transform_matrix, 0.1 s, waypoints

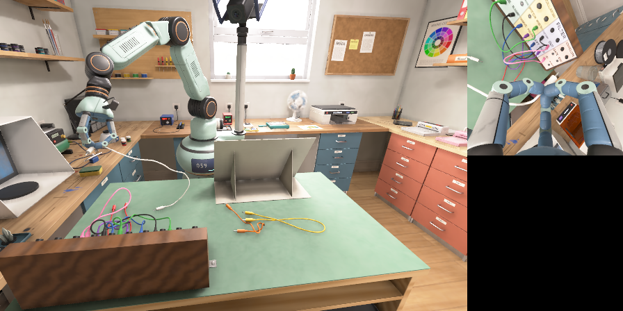R 509 -321 1124, 50 -5 -86, 35 -90 26, 1, tips 0 -9 133, 6 3 130, -8 6 133. Base. Camera 1140 12 1339, -92 13 -38, 13 99 1
matrix: 0.789 0.354 0.502 0.509 0.434 -0.899 -0.049 -0.321 0.434 0.256 -0.864 1.124; gripper: 0.001; thumb: 0.000 -0.009 0.133; index: 0.006 0.003 0.130; middle: -0.008 0.006 0.133
base: 0.000 0.000 0.000

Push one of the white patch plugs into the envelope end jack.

matrix: 0.796 0.409 0.446 0.525 0.473 -0.880 -0.038 -0.331 0.377 0.241 -0.894 1.088; gripper: 0.000; thumb: 0.000 -0.006 0.131; index: 0.004 0.002 0.130; middle: -0.003 0.002 0.130
